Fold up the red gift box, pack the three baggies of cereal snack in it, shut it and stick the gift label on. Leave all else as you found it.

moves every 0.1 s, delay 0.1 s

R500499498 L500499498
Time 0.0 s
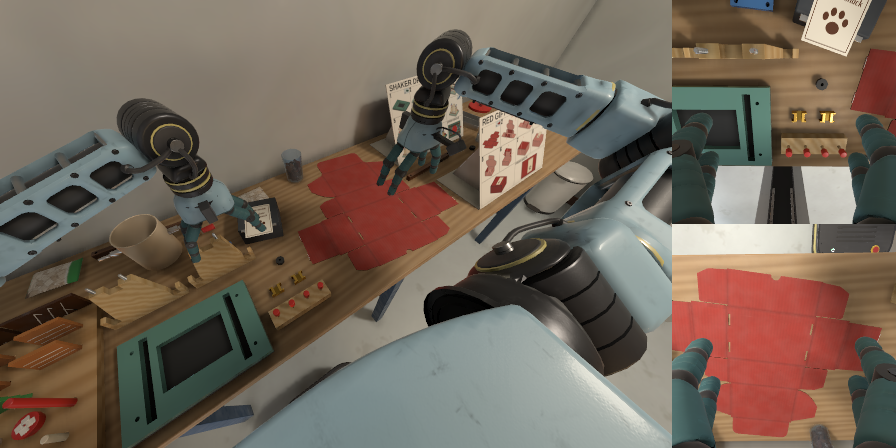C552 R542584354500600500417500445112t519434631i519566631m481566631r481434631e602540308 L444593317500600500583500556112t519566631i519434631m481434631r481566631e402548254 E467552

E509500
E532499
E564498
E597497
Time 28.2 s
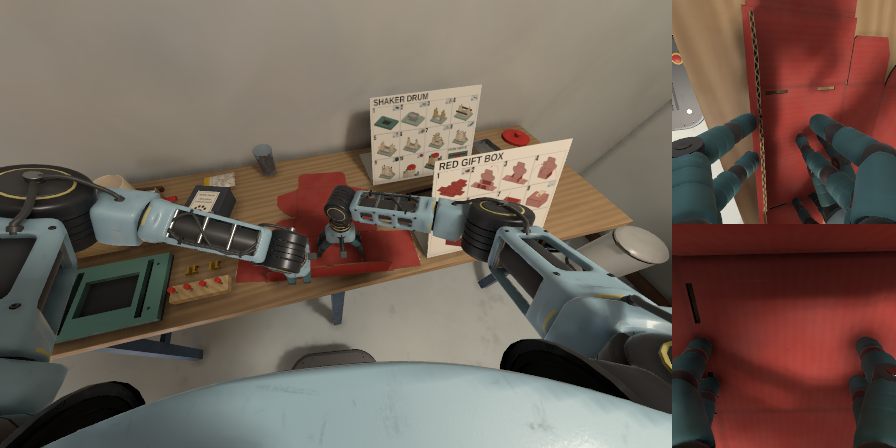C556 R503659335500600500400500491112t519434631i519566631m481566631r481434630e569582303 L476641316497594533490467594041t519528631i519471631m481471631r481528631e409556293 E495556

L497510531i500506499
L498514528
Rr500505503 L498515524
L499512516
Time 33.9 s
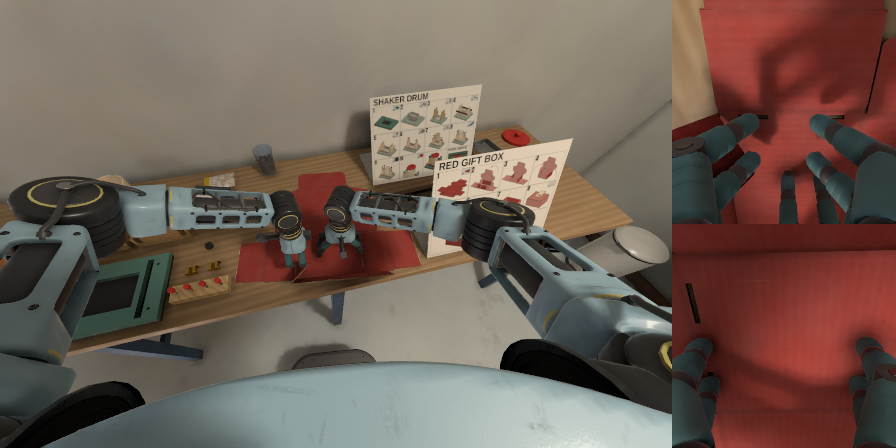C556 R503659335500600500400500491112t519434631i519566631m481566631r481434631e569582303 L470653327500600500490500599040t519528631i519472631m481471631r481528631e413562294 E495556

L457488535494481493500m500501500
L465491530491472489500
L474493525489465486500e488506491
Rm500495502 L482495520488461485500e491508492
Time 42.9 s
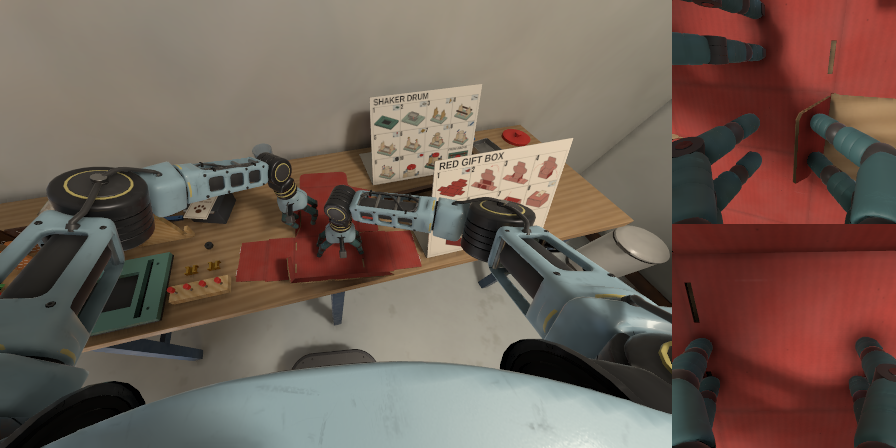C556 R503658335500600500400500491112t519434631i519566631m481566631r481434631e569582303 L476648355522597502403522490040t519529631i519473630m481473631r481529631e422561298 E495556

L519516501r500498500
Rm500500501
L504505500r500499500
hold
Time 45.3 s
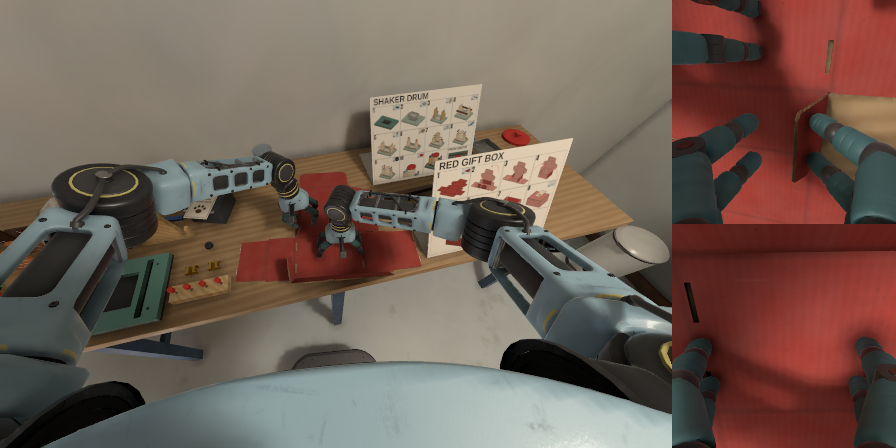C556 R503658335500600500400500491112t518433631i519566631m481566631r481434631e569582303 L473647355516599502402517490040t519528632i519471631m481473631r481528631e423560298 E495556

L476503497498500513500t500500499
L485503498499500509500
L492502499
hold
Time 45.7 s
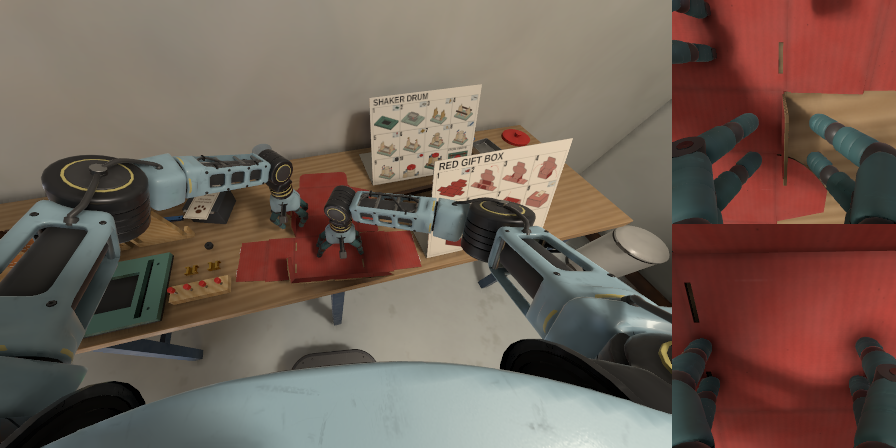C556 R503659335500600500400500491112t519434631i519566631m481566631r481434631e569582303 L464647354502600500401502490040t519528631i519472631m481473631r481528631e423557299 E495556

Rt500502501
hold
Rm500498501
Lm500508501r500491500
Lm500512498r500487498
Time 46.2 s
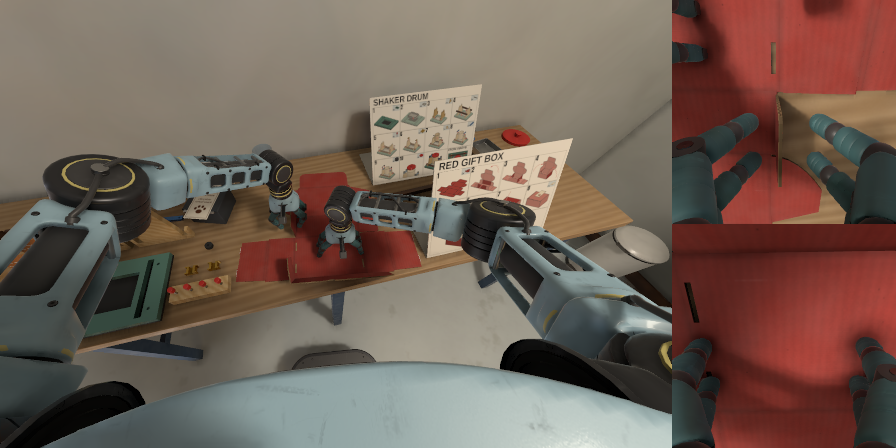C556 R503659335500600500400500491112t519434631i519566631m481566631r481434631e569582303 L463647354500600500401500490040t519528631i519472631m481473631r481528631e424557299 E495556

Lm500512498r500487498
Lm500512497r500488497
Rt500502502i500497502r500506503 Lm500511498r500489498
Lm500510498r500489498
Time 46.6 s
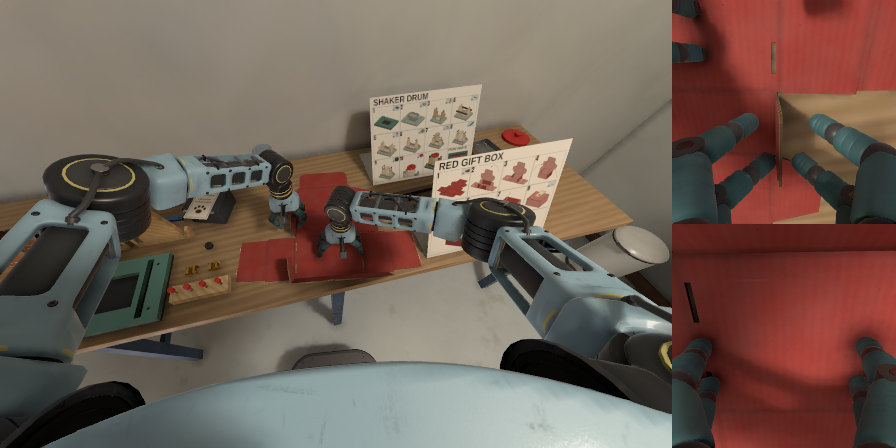C556 R503659335500600500400500491112t519434631i519566631m481566631r481434631e569582303 L463648354500600500401500490040t519528631i519472631m481487629r481513629e424557299 E495556

Lm500510497r500490497
Rt500502501m500498501 Lm500510497r500489497
Lm500511496r500489495
Ri500497501r500506502
Rt500502500 Lr500489495
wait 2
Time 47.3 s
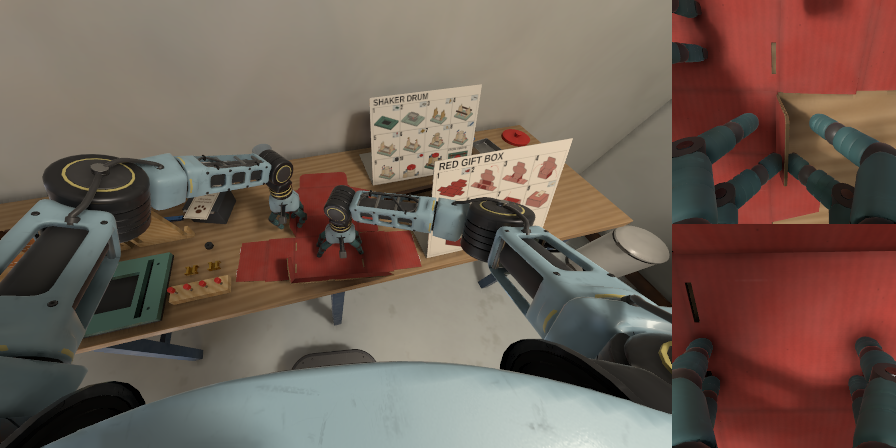C556 R503659335500600500400500491112t519434632i519566631m481566631r481434631e569582303 L463647354500600500401500490040t519528631i519471631m481493629r481507629e424557299 E495556

R501510497502499500500i500497501 L501497495500501500500
R501510497503499500500 L502493489
R501509497505500500500 L503490483
R501509496506500501500r500506502 L503489478
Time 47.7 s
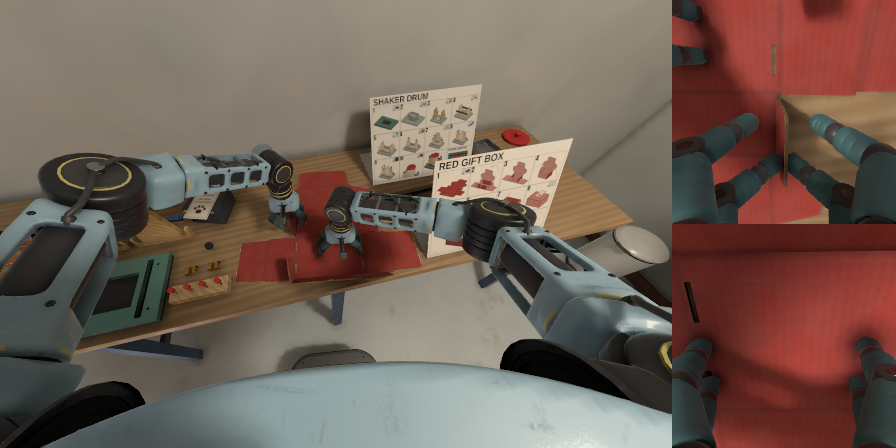C556 R503659335500600502400500491112t519434631i519566631m481566631r481434631e570582303 L463647353500600500400500491040t519528631i519471631m481493629r481507629e423556298 E495556

R501509497506500501500r500506501 L502490475
R501509497506499500500 L502492473e487485497
R502509498505500500500 L502494472
Rt500503501m500500499r500502500 L502497472
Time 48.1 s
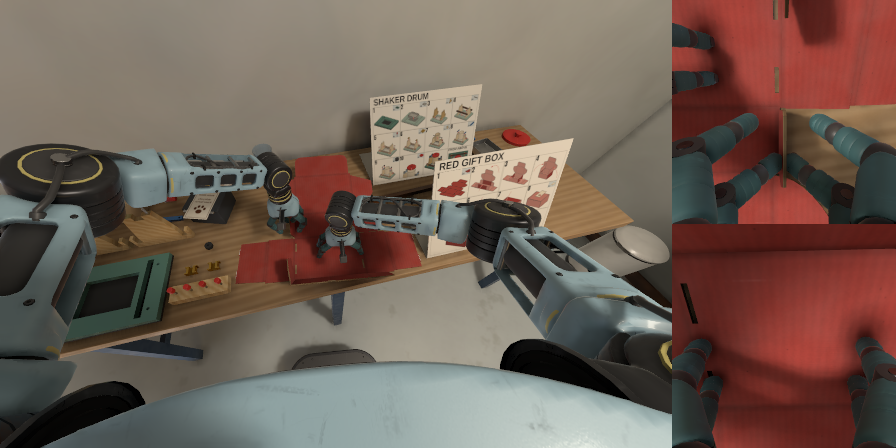C556 R503658334499600507400500491112t518433631i519566631m481565632r481437632e572582302 L464643346500600501400500491040t519528631i519471631m481492629r481507629e418552297 E495556

Rm500501499r500500501 L502501472
Ri500496501r500498500 L502504472
Rr500496499 L502507473
Rr500495498 L501509474
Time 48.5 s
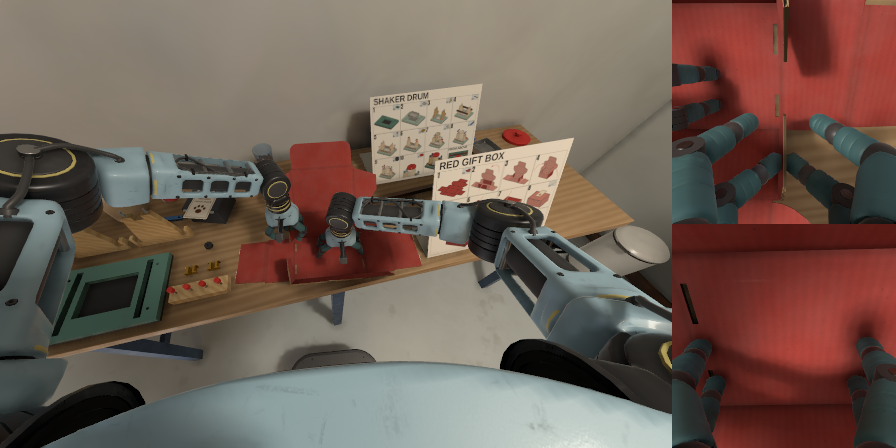C556 R503658334499600509400500491112t518434631i519567631m481565631r481438633e572582302 L465642338500600501400500491040t519528631i519471631m481492629r481507629e414548296 E495556

L502511476
Rt501503502 L502513477
Rr500499500 L502514479
Rt501504502i500496502e500504497 L502513482e495512498
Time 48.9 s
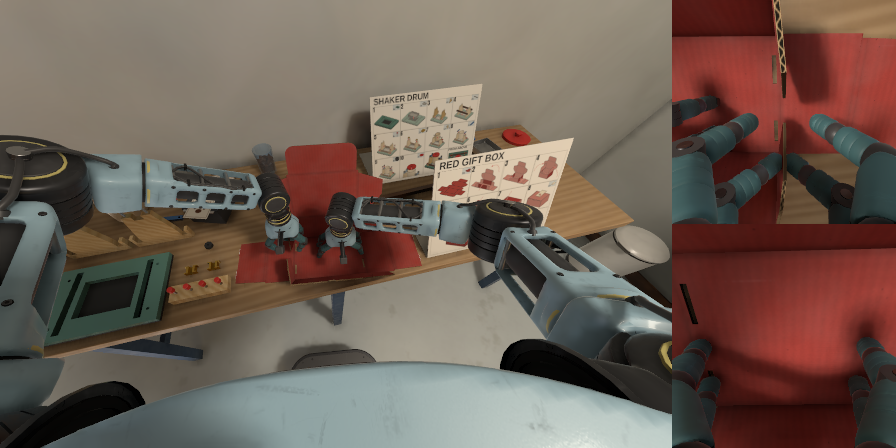C556 R503658334499600509400500491112t518433631i519566630m481566631r481434631e572582302 L466645330500600501400500491040t519528631i519471631m481492629r481507629e412548295 E495556

L501510487e496512498
L501506492
hold
Ri500495503
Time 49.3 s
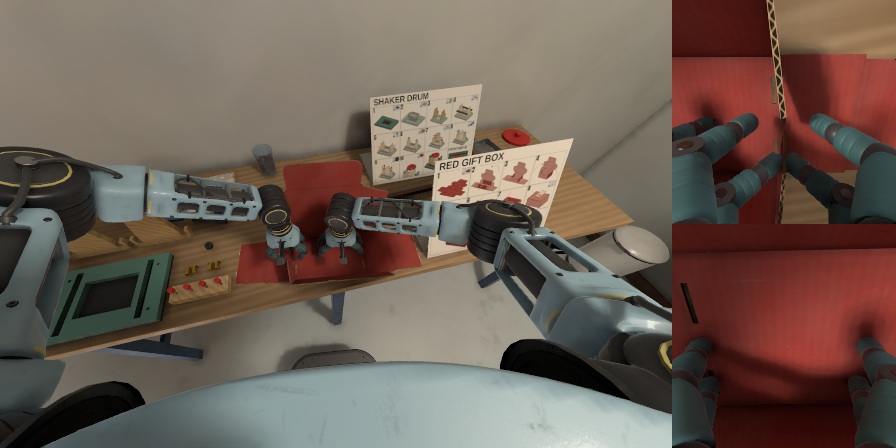C556 R503658334500600509400500491112t518434631i519567630m481566631r481434631e572582302 L466649326500600500400500491040t519528631i519471631m481492629r481507629e411551294 E495556

hold
hold
Lt500486501i500509501
Lt500484500i500513498
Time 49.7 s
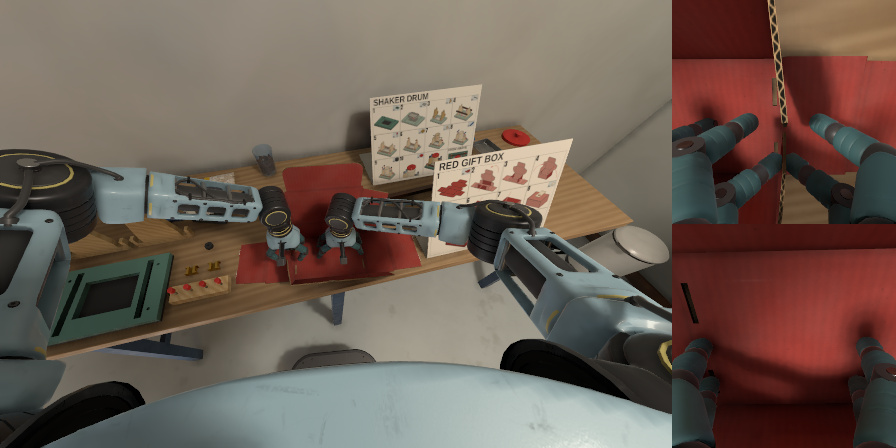C556 R503658334499600509400500491112t518434631i519567631m481566631r481434631e572582302 L466649326500600500400500491040t519528631i519471631m481492629r481507629e411552294 E495556

Ri500494502 Lt500483498i500514497
Lt500484496i500514496
Li500512497
Rt501504501 Li500511497
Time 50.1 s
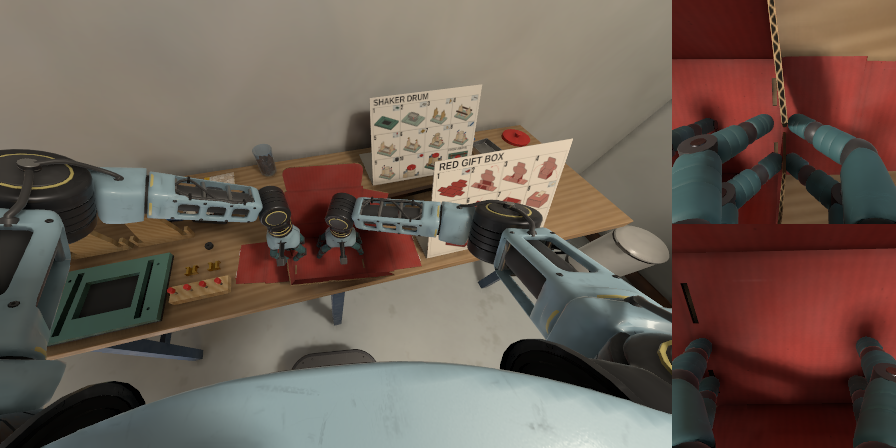C556 R503658334499600509400500491112t518434631i519567631m481566631r481434631e572582302 L466649326500600500400500491006t519508630i519486629m481492629r481507629e411552294 E495556

Lt500495498i500511497
hold
hold
Lt500515503i500493499
Ri500493502 Lt500518503i500494499
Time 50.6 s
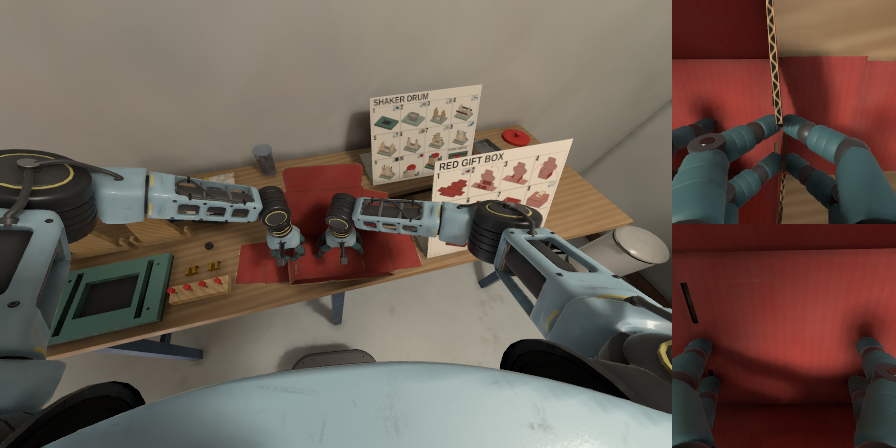C556 R503658334499600509400500490112t519434631i519567631m481566631r481434631e572582302 L466649326500600500400500491000t519505629i519490629m481492629r481507629e411552294 E495556

Lt500518502i500494499
Rt501504502 Lt500506500
Lt500497499i500500501
Lt500493500
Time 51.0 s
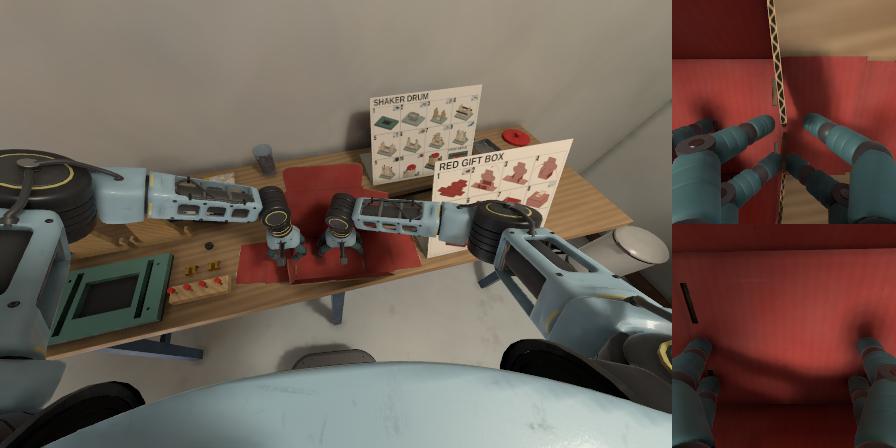C556 R503658334499600509400500490112t519433631i519567631m481566631r481434631e572582302 L466649326500600500400500491022t519523632i519485628m481492629r481507629e411552294 E495556

Rt501505502
Ri500493503
hold
hold
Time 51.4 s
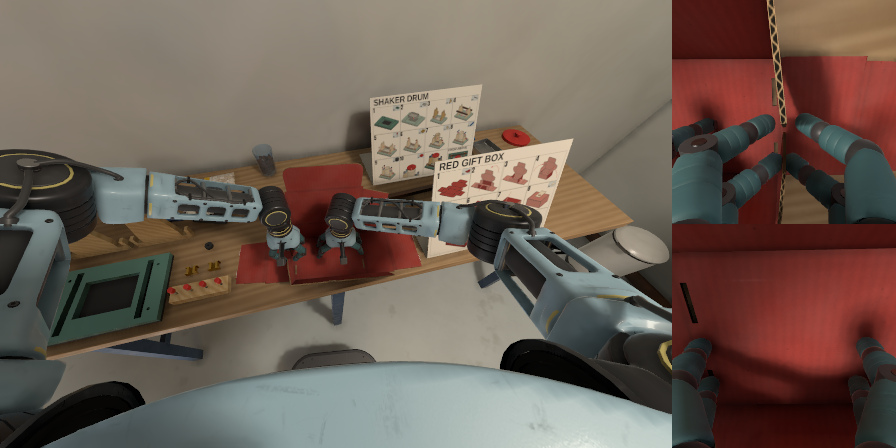C556 R503658334499600509400500490112t519434631i519567631m481566631r481434631e572582302 L466649326500600500400500491015t519516632i519485629m481492629r481507629e411552294 E495556

L501500496
L501499494
L502499493
L502499493
Ri500492503 L502499494500499501500
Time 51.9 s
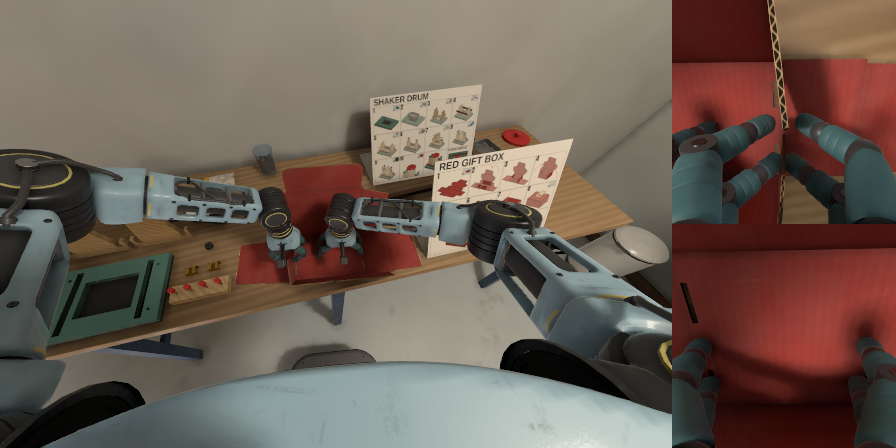C556 R503658334499600509401500490112t519434631i519567631m481566631r481434631e572582302 L467649324500600500400500491015t519516632i519485629m481492629r481507629e411552294 E495556

hold
Rt500505502
hold
L500500498
Rt501506502
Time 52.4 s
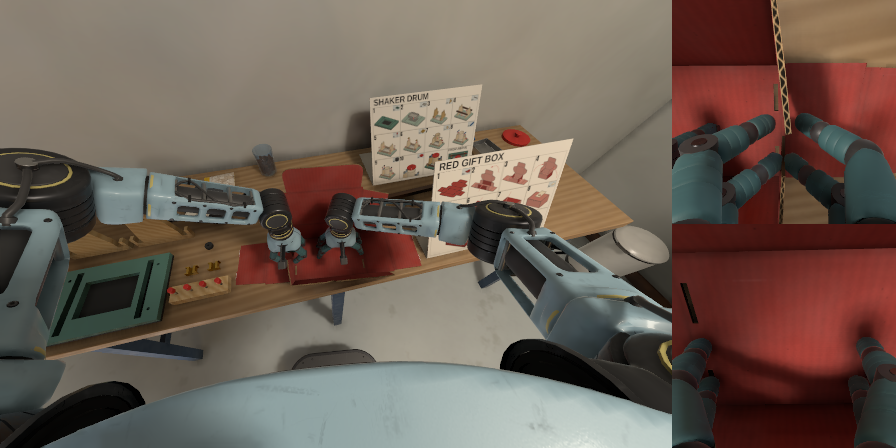C556 R503658334499600509401500490112t518434631i519567631m481566631r481434631e572582302 L467649324500600500401500490015t519516632i519485629m481492629r481507629e411551294 E495556

Lt500490499i500507501
Lt500485496i500511498
Ri500491504 Li500511497
Lt500493497i500511495
Lt499490495i500514493
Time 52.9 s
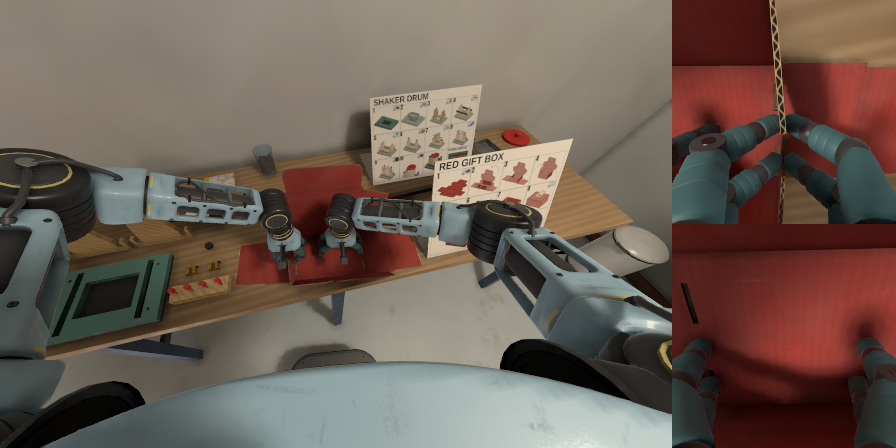C556 R503658334499600509401500490112t519434631i519567631m481566631r481434631e572582302 L467649324500600500401500490000t519506630i519491629m481492629r481507629e411551294 E495556

Rt501505503 Lt499486493
Lt499482491
Ri500490503
Lt500497498
Rt501506502 Lt501496497i500513494
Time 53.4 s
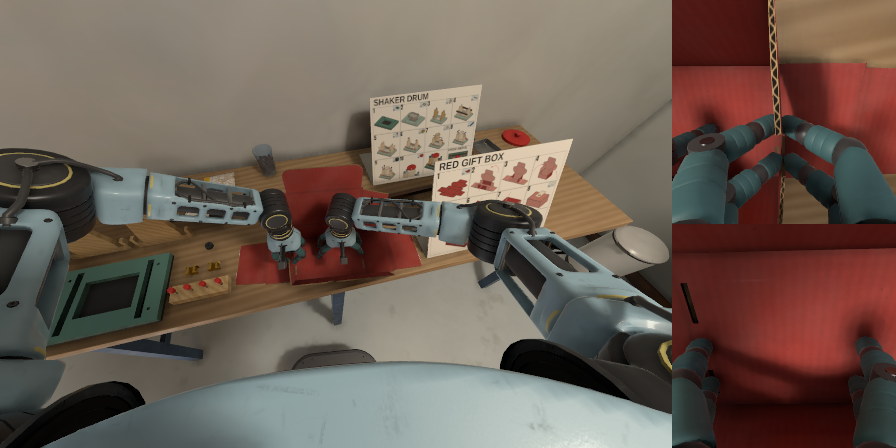C556 R503658334499600509401500490112t519434632i519566631m481566631r481434631e572582302 L467649324500600500401500490000t518503629i519490630m481492629r481507629e411551294 E495556

Lt501494496
Lt501489494
Rt501506501 Lt501486492i500511495
Lt500483490
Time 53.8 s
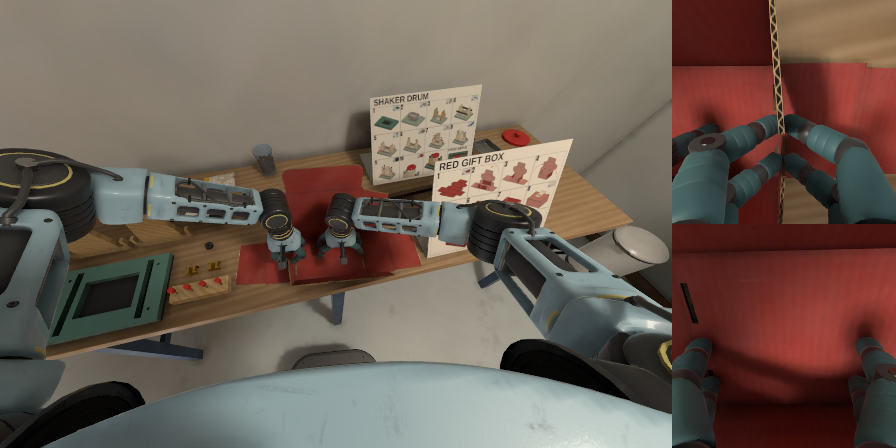C556 R503658334499600509401500490112t519434631i519566631m481566631r481434631e572582302 L467649324500600500401500490000t519505629i519491629m481492629r481507629e411551294 E495556

hold
hold
hold
R502505499
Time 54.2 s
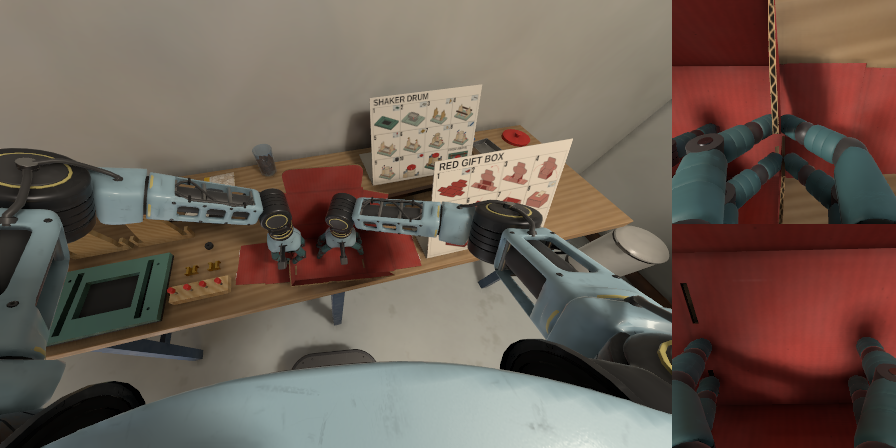C556 R503658334499600509401500490112t519434630i519567631m481566631r481434631e572582302 L467649324500600500401500490000t519502628i519489630m481492629r481507629e411551294 E495556

R502501498t501506503
R502496495501501500500
R503493490500501500500i500490503
R504493482498500500500i500491503
R505496475497500500500
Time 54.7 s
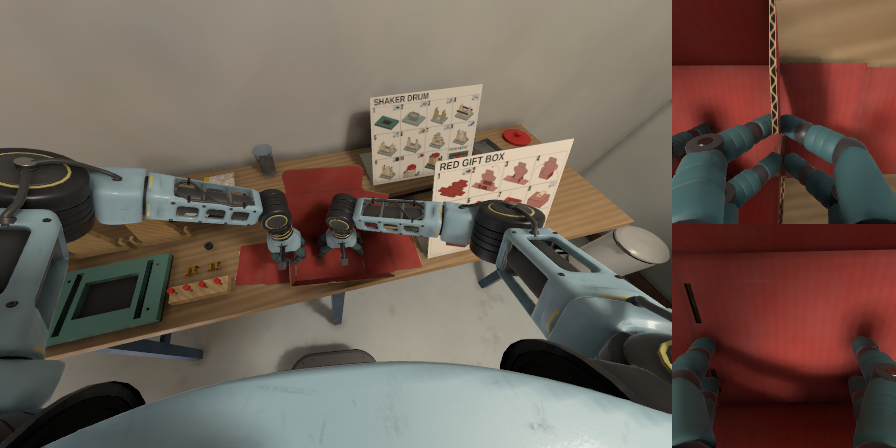C556 R504657332499600509400500490108t519438633i519562633m481566631r481434631e573582301 L467649323500600500400500490000t519502628i519489630m481492629r481507629e411551293 E495556

R505499471496500500500t499497499i500504499
R506501469495500499500t499495498i500508497
R505501470495499499500i500508497
R504501474495499499500
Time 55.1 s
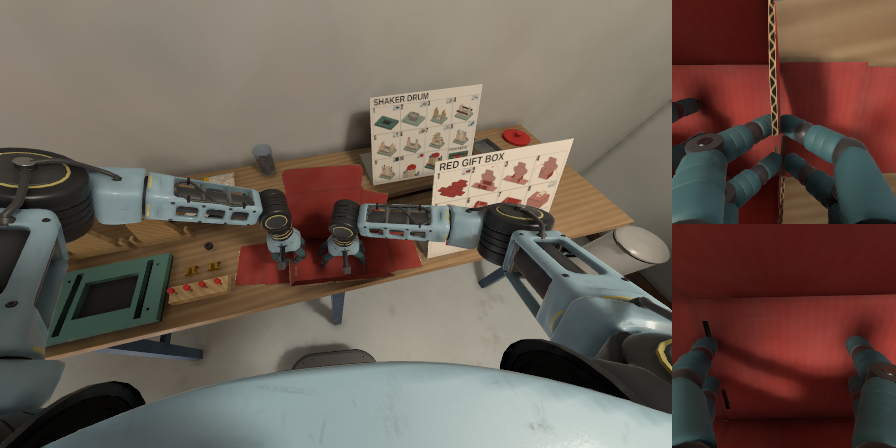C556 R505657324499600506400500490108t519437632i519561633m481566631r481434631e577583300 L467649323500600500401500490000t519502628i519489630m481492629r481507629e411551293 E495556

R503501482
hold
hold
Ri500501500
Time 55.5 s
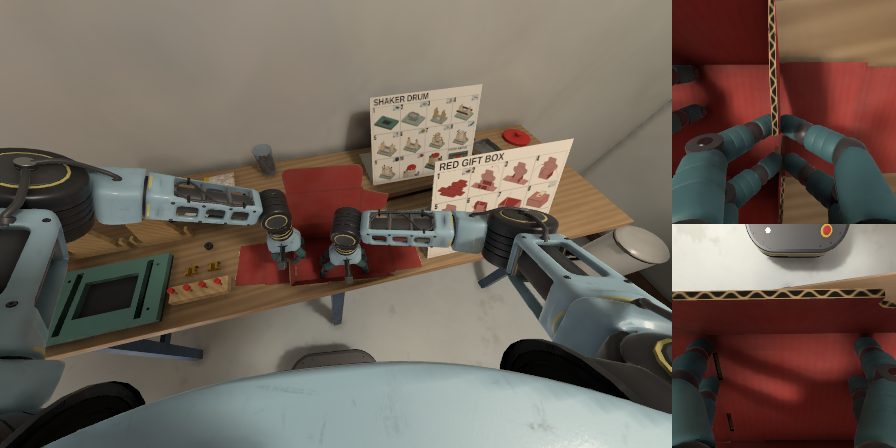C556 R506657318500600501401500490112t519434631i519565631m481566631r481434631e578583299 L467649323500600500401500490000t519502628i519489630m481492629r481507629e411551293 E495556

hold
hold
B500503497
B501512487
B503525474
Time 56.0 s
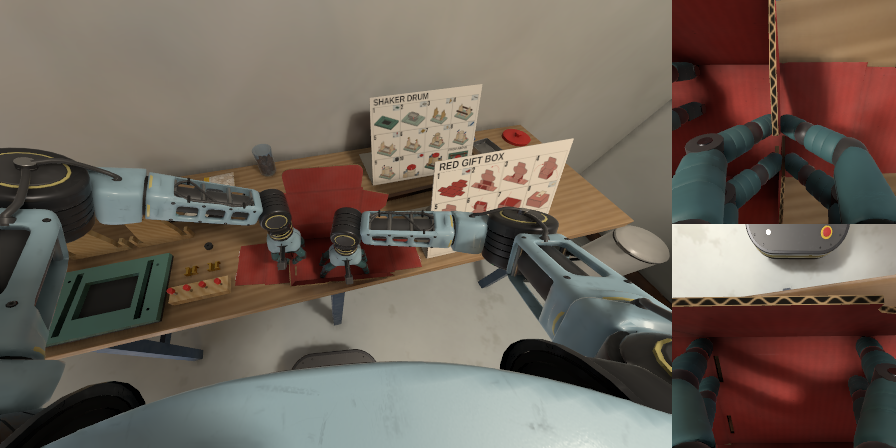C556 R506657318500600501401500490112t519434631i519566631m481566631r481434631e578584299 L466649323500600500401500490000t519502628i519489630m481492629r481507629e410551293 E495556

B505537462
Rt500499500 B506547452
B507554445
B508557441
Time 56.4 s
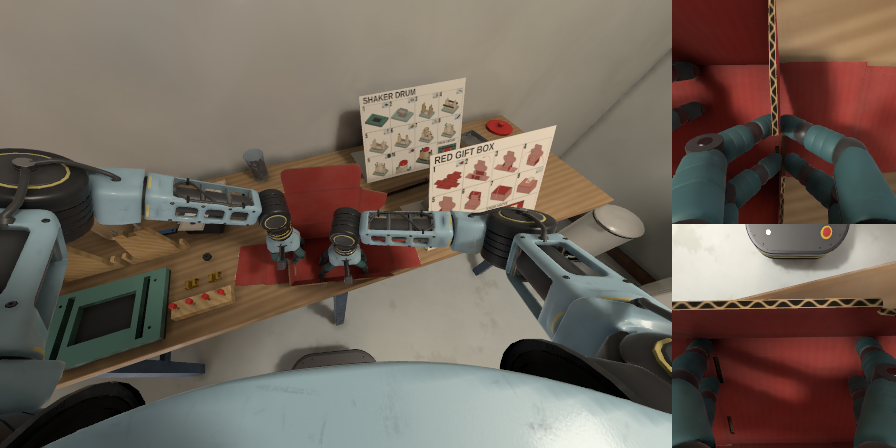C556 R505657318500600501401500489112t518434631i519566631m481566631r481434631e577584299 L466649323499600500401499490000t519502628i519489630m481492629r481507629e409551293 E495556

B508557440
B507554443
B506548449
B505539459
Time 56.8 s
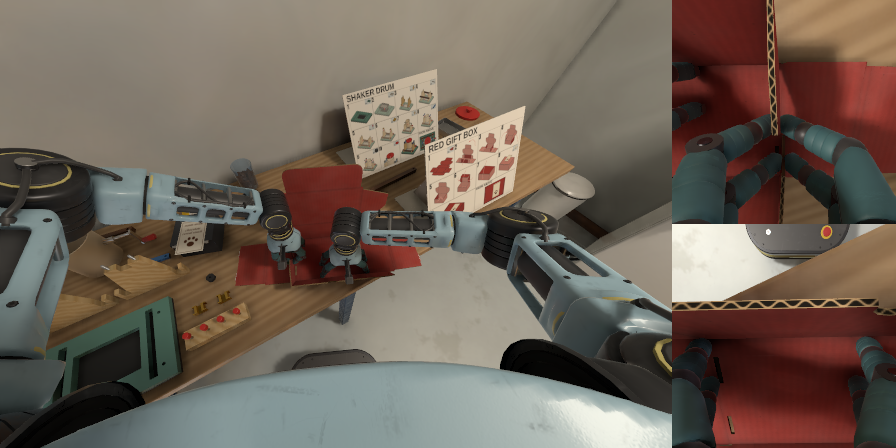C556 R506657318500600501401500490112t518433631i519566631m481566631r481434631e579584299 L467649323500600500401500490000t519502628i519489630m481492629r481507629e411551294 E495556

B504528470
B502516483
hold
hold
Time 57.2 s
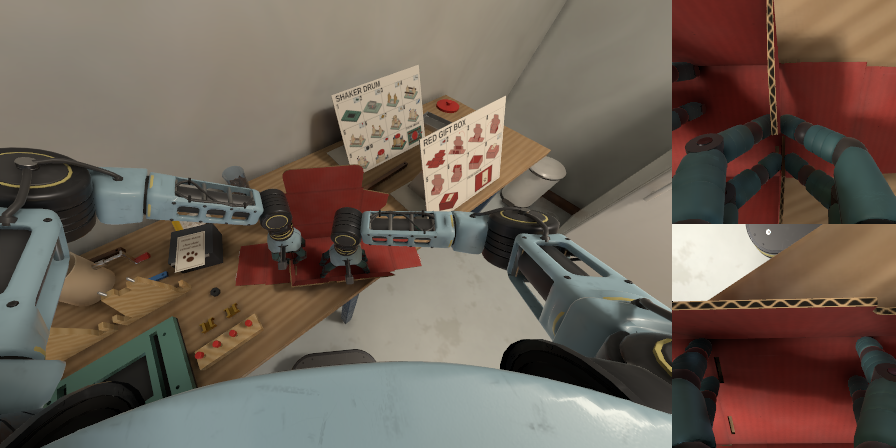C556 R507657318501600501401501490112t518433631i519566631m481566631r481434631e580584299 L468649323500600500401500490000t519502628i519489630m481492629r481507629e413551293 E495556

hold
Rt500501500
hold
hold
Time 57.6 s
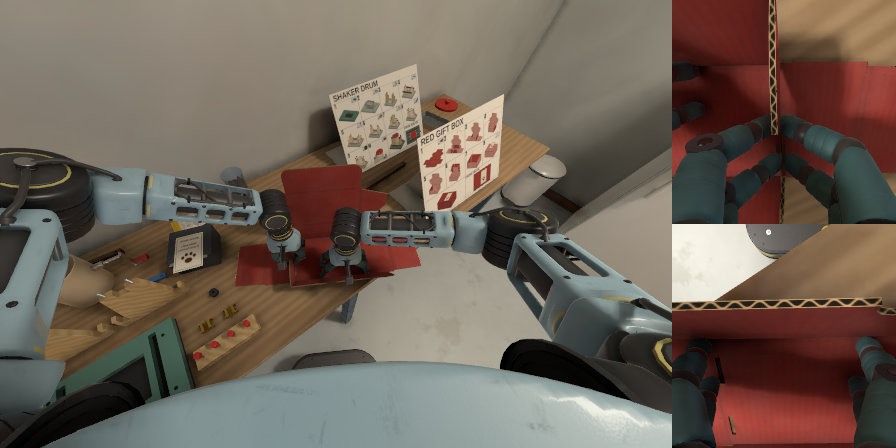C556 R506657318500600501401500489112t518434631i519566631m481566631r481434631e577584299 L466649323499600500401499490000t519502628i519489630m481492629r481507629e410551293 E495556

hold
hold
R502499505
R502499511499499500500
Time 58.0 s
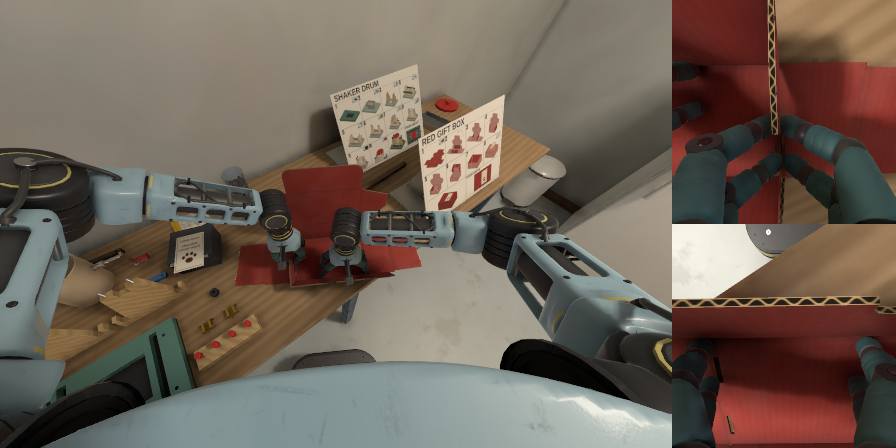C556 R506657318500600501401500490112t518434631i519566631m481566631r481434631e578584299 L467649323500600500401500490000t519502628i519489630m481492629r481507629e411551293 E495556

R501501514
R501504512
R501504508500499500500
hold
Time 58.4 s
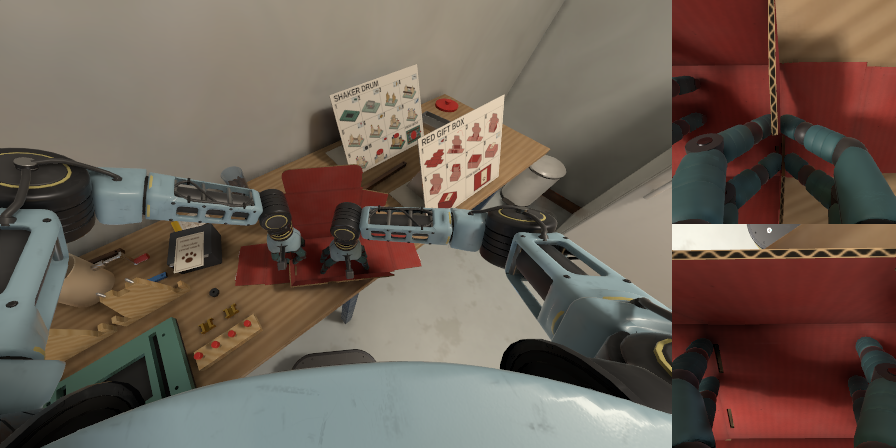C556 R506657321500600500401500489112t518434631i519566631m481566631r481434631e577583300 L467649323500600500401500490000t519502628i519489630m481492629r481507629e411551293 E495556

hold
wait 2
R500501499
R500504499
R500507499i500499500
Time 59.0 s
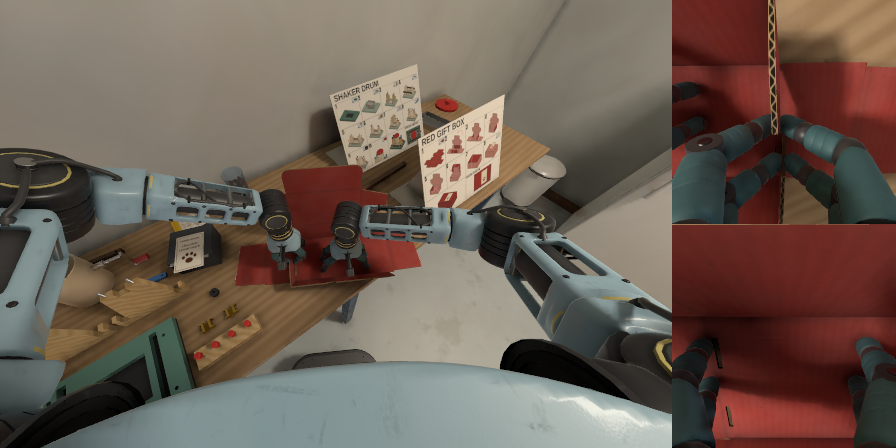C556 R507658323500600500401500488112t518434631i519566631m481566631r481434631e577583300 L467649323500600500401500490000t519502628i519489630m481492629r481507629e411551293 E495556

R501508499
R501509499r500501500
hold
R501509499m500500501
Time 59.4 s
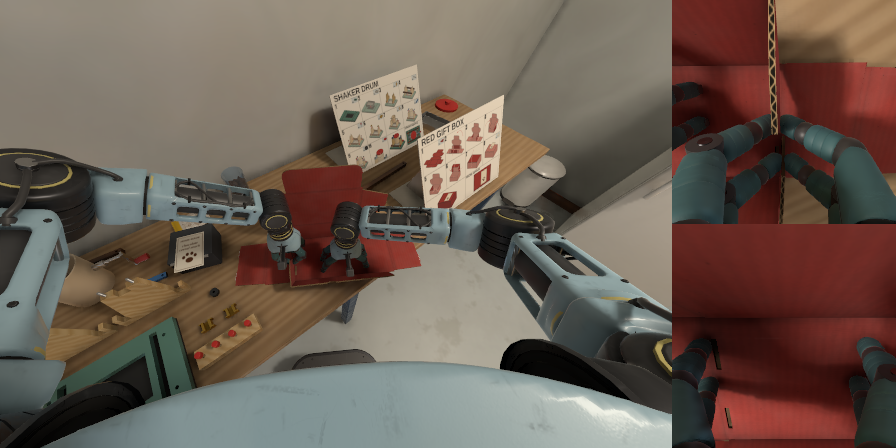C556 R507659323500600500401500488112t518433631i519567631m481566631r481433631e577584300 L467649323500600500401500490000t519502628i519489630m481492629r481507629e411551294 E495556

Ri500498501r500502501
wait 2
L501501501500499500500t499502501i500503499m500502499r500499500
R501510499i500497501r500503501 L502503503t499498499i500510496m500509496r500492497
Rm500499500 L502506505t500493497i500516493m500515493r500486493
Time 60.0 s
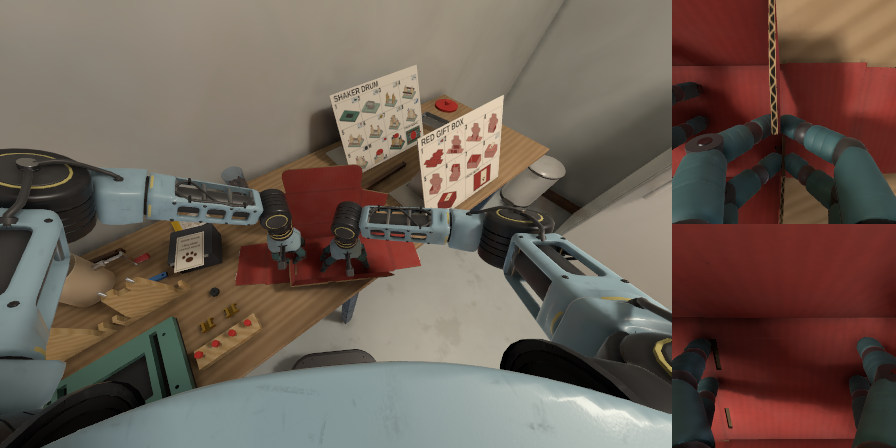C556 R506659323500600501401500488112t519433631i519567631m481566631r481433631e577584300 L467649324500600500401500490000t519503628i519488630m481492629r481507629e411552294 E495556

L501509506501499500500t500491495
Rt500502501i500497502r500503502 L501511508i500513494
L501514509502499500500m500513494
R501511499r500504502 L502515508
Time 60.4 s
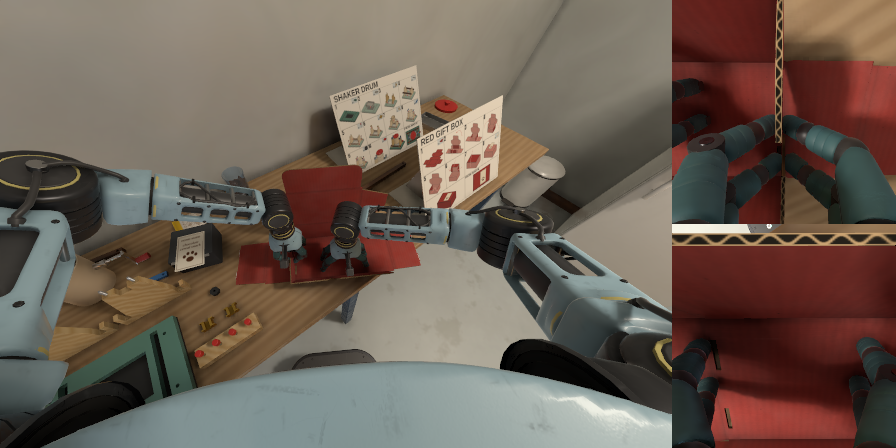C556 R506659324500600501401500488112t518433631i519567631m481566631r481433630e576584301 L467650326500600501401500489000t518504629i519490629m481493629r481506629e412553296 E495556

L503514506502500500500
Rt501503501 L504513505
L505512504502500500500
L505512502
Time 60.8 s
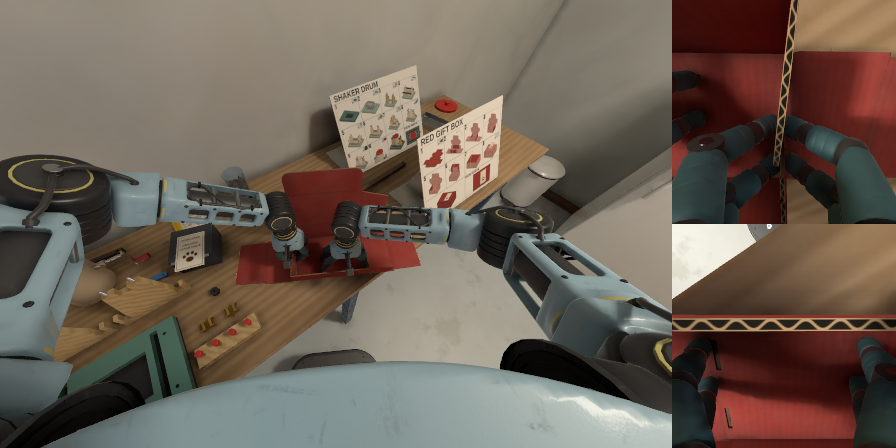C556 R506659324500600501401500488112t519433631i519567631m481566631r481433631e576584301 L468653327500600503401500488000t518504628i519490629m481493629r481506629e413555296 E495556

Rt500503501i500496502m500499501r500505502 L506511501502500501500
L507511499
R501510499i500495501 L508510498501501500500
L509510497501501500500t501492497i500515493m500513494
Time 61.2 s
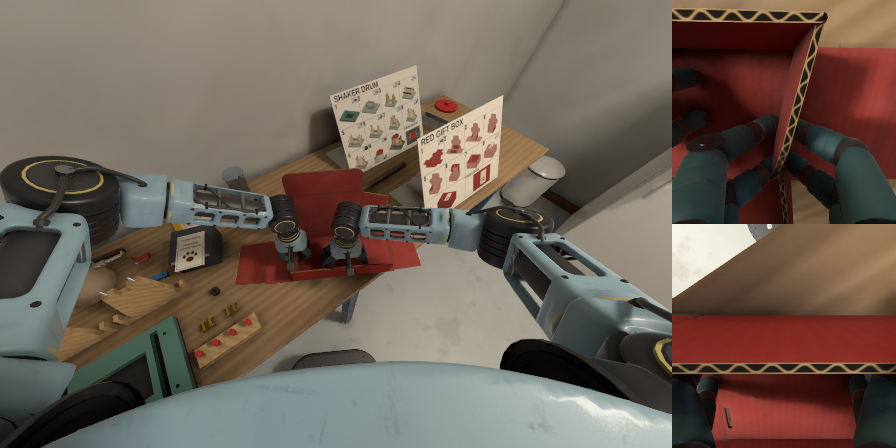C556 R507659324500600501401500488112t519434631i519567631m481566631r481433631e577584301 L470655328499600506401500488000t518504628i519490629m481494628r481508629e415556297 E495556

L509510496
L508509495
Rr500506502
Rt500504502i500495502
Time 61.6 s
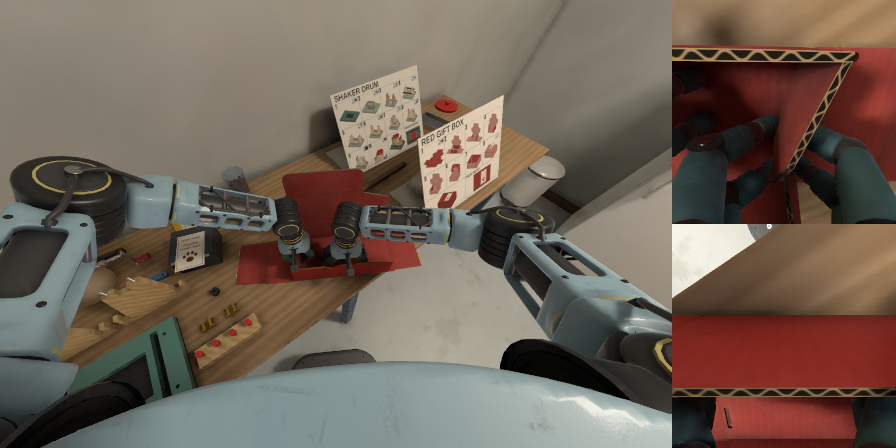C556 R507659324500600501401500488112t519433631i519566630m481566631r481433631e577584301 L472656327499600508401499488000t518504629i519490629m481497627r481511630e417556297 E495556

hold
Rr500507502
Rm500498500
Lm500508496
Ri500495503 L503508496t501493496i500514494m500507497
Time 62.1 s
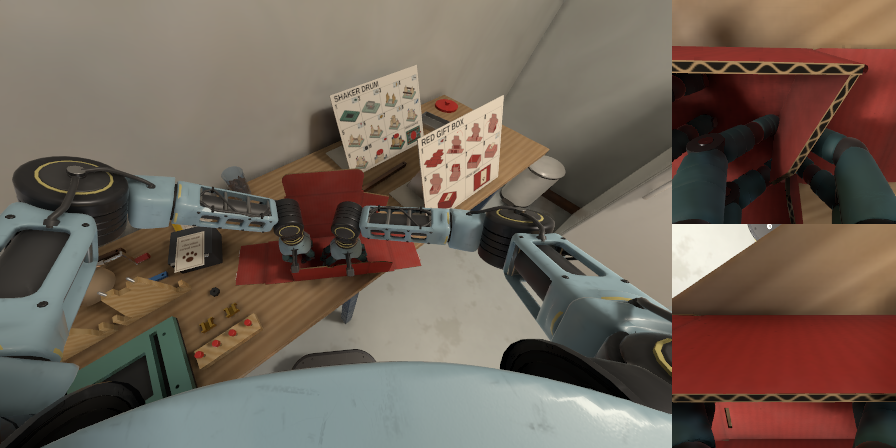C556 R507659324500600501401500488112t519433631i519567630m481566631r481433631e577584300 L472656327498600508401499488000t518504629i519490629m481498627r481512630e417556297 E495556

R501510499t500505502 L503510496
Ri500494503 L503511496t501493497i500513494r500482493
Lm500506497r500483493
Rm500498501 L503511496
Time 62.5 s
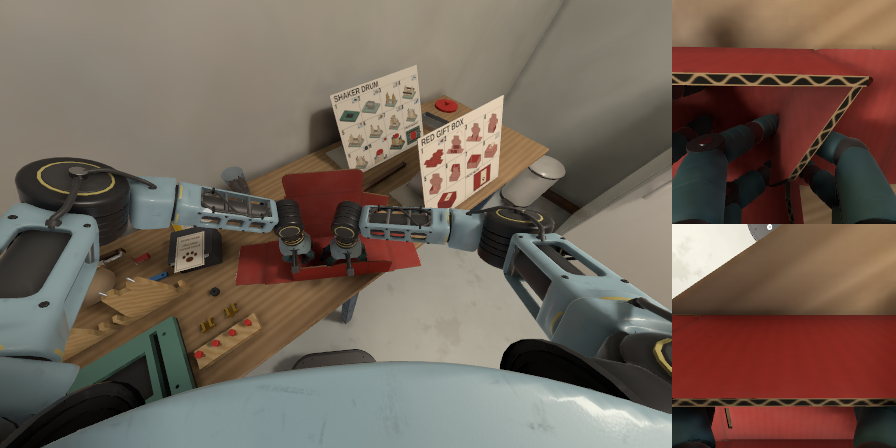C556 R507659324500600500401500488112t519434631i519567631m481566630r481434631e577584301 L472657327499600508401499488000t518504629i519490629m481498627r481512630e417557297 E495556

Lt501493497i500512495
hold
Ri500493502r500507503
Rm500498502
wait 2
